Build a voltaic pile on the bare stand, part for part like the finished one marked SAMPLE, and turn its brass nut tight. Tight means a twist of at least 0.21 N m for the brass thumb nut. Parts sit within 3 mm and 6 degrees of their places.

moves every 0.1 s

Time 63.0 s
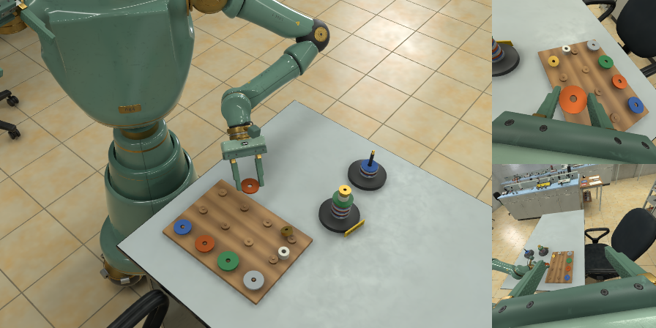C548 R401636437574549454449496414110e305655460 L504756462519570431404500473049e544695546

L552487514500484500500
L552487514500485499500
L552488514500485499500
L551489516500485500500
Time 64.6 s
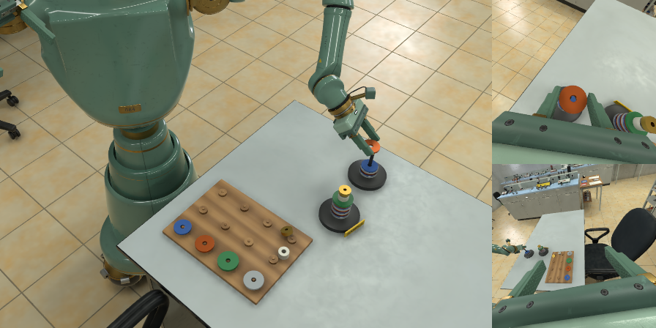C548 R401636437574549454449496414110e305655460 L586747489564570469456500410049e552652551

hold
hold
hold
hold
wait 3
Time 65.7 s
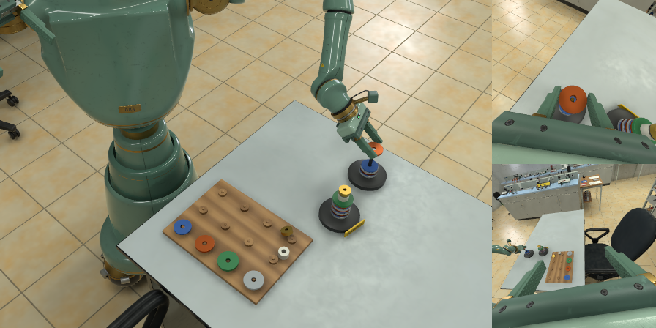C548 R401636437574549454449496414110e305655460 L588750489565569470458500409049e552656551

L500516500
L500521501
L499524501
L499524500
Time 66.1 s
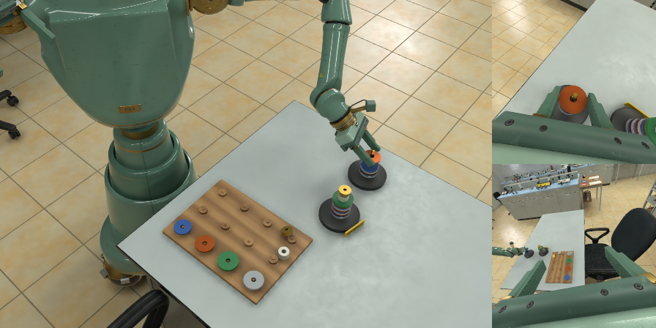C548 R401636437574549454449496414110e305655460 L588759489565569470458500409049e552665551

L500519500
L500512500
L500505501
L499501501
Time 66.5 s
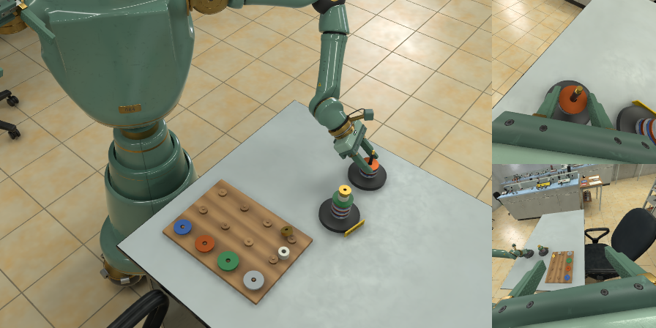C548 R401636437574549454449496414110e305655460 L588765489565569470458500409049e552671551

hold
hold
L500500500500499500518
hold
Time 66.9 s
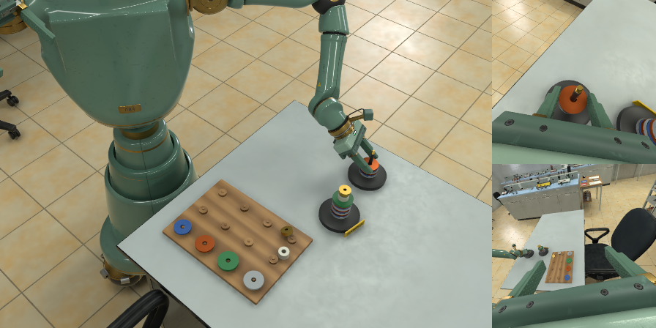C548 R401636437574549454449496414110e305655460 L588765489566569470458500409063e552671551

hold
hold
L499499501
L494495503
L486490505
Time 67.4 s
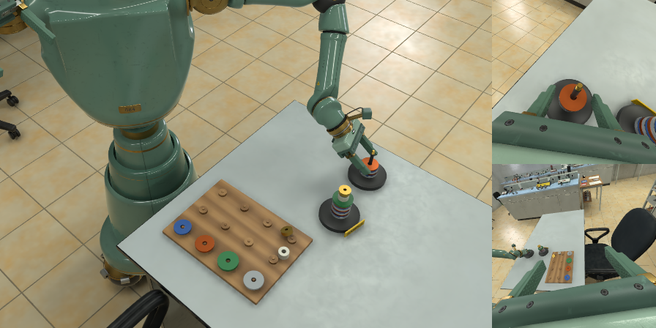C548 R401636437574549454449496414110e305655460 L586764490566569470458500409067e552670551

L475483506500501500500
L466479504500503500500
L460482492499506500500
L458488478499509500500
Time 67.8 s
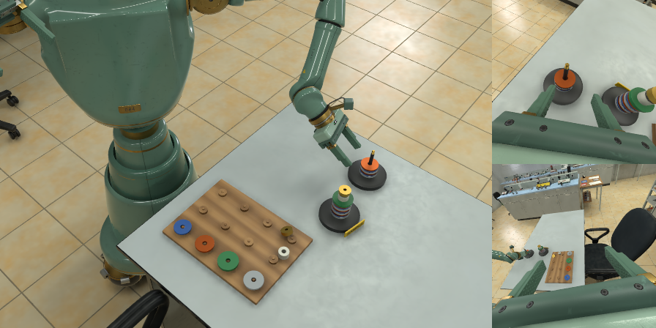C548 R401636437574549454449496414110e305655460 L571757489564569465453500412067e552663552

L460494464499512499500
L463499457499513499500
L465501454498514499500
L464501454498514499500e493537488
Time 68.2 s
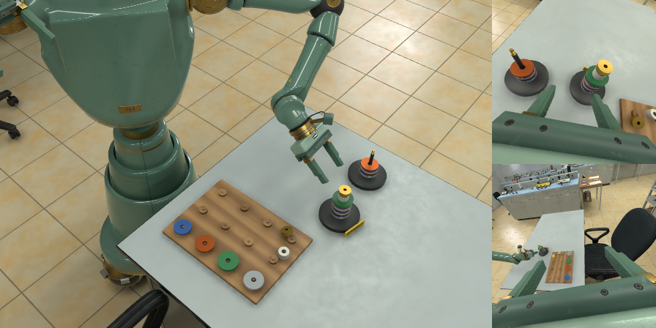C548 R401636437574549454449496414110e306655460 L555756471557568453437499423067e551676550

L464500453498514499500
L464500453498514499500
L464501454498514499500
L464501455498514499500
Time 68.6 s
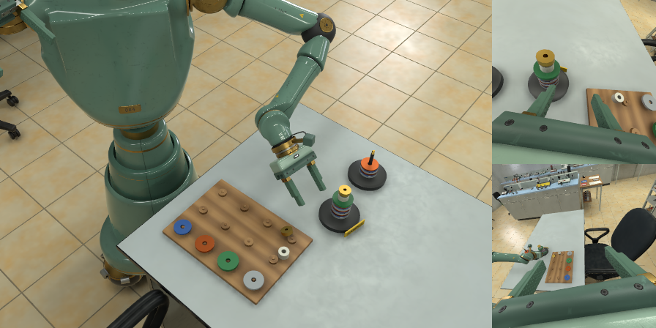C548 R401636437574549454449496414110e306655460 L539757451547566441422499437067e546691543

L463501455498514499500
L463501454498514499500
L463501454498515499500
L463502455499515500500
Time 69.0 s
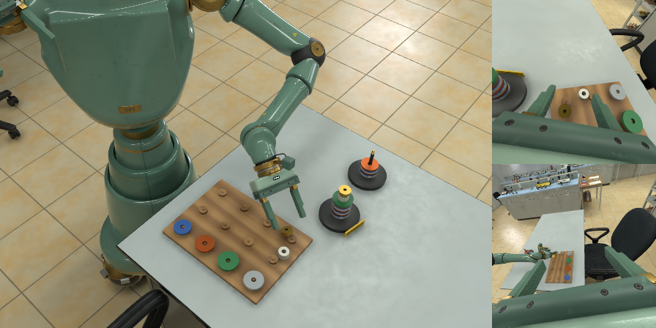C548 R401636437574549454449496414110e306655460 L523758431535564431411499454067e540702531

L463501456499514500500
L463501456498514500500
L465501458498513499500
L469501462499512499500
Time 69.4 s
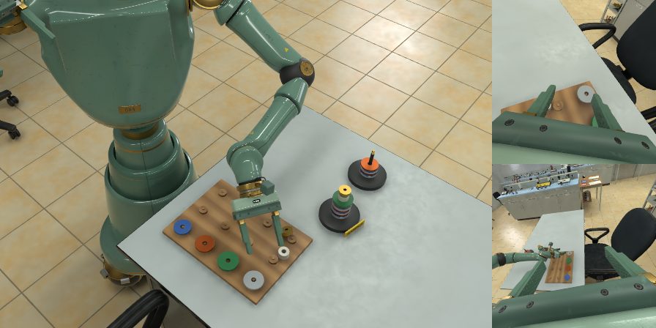C548 R401636437574549453449496414110e306655460 L508758413522562425404500472067e532707517

L477501472499509500500
L485501483499506500500
L493500493
hold
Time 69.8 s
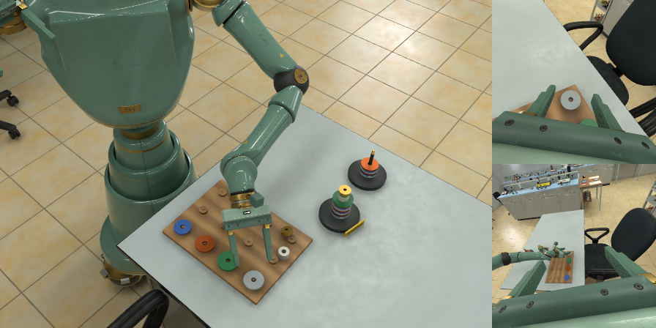C548 R401636437574549454449496414110e306655460 L502759406516562423402500480067e527708510

L500500500
hold
L500501500
L500505499
L500511498
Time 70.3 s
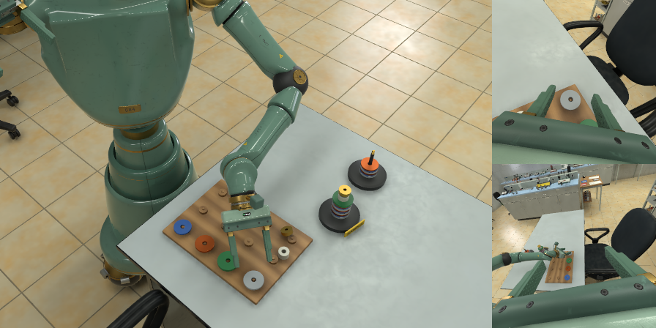C548 R401636437574549454449496414110e306655460 L502760406516562423402500479067e527708510

L501519495500501500500
L501524493
L501523493
L500519495
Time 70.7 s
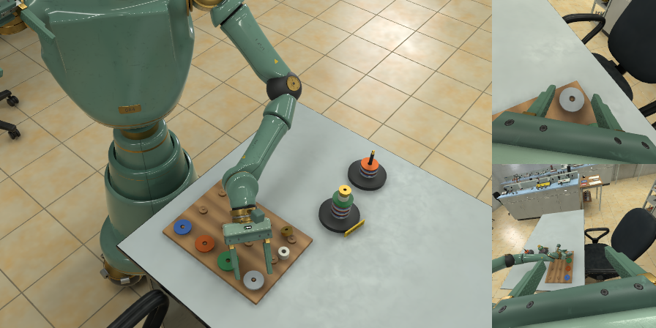C548 R401636437574549454449496414110e306655460 L503770403515562423402500480067e523711508

L501514497
L500509498
L500504499
hold
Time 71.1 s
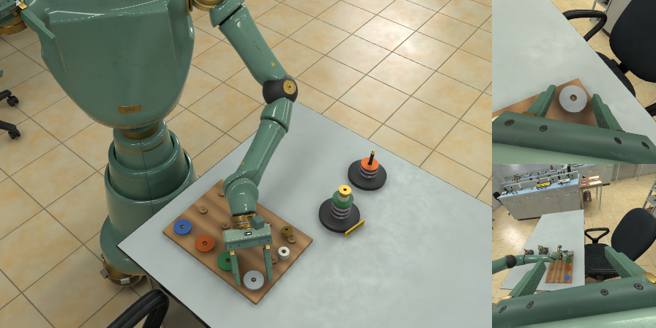C548 R401636437574549454449496414110e306655460 L503774402515562423402500480067e520713506

L500500500
hold
L500499500500500501460
L500499500500500501460
L500499500500500500460
L500499500500500500490
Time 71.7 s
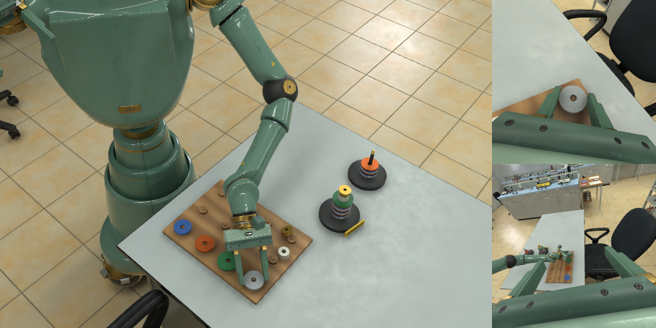C548 R401636437574549454449496414110e306655460 L503773402515562423402499480049e520712506

L500499500500500500490
L500499500500500500490
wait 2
L500497501
L500491501
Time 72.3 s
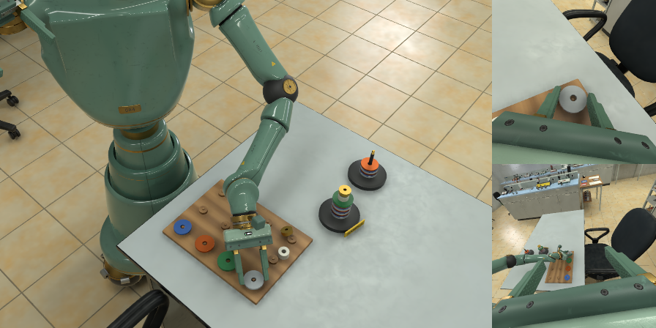C548 R401636437574549454449496414110e306656460 L503773402515562423402499480049e520712506

L500484501
L502474501
L503467502
L504463505500499500500
